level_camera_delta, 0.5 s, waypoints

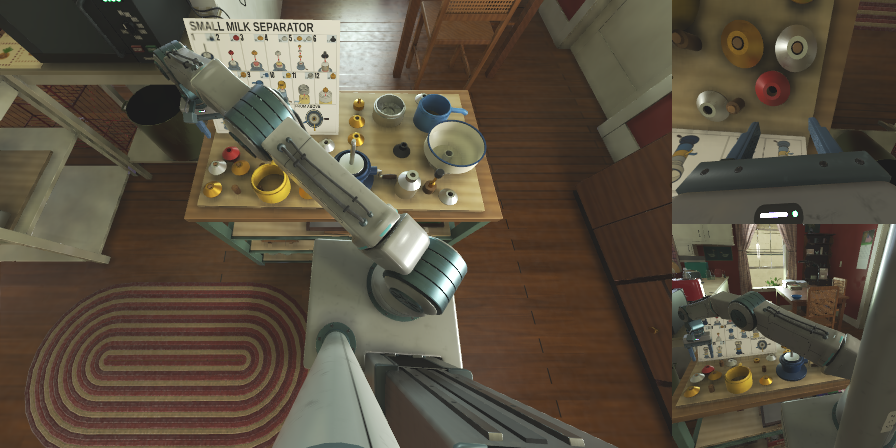R -368 607 549, 1 100 0, -99 1 -14, 69. Base. Head 3 69. Camera 678, 0 93 36, 100 0 0

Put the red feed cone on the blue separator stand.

R519508455500501499500
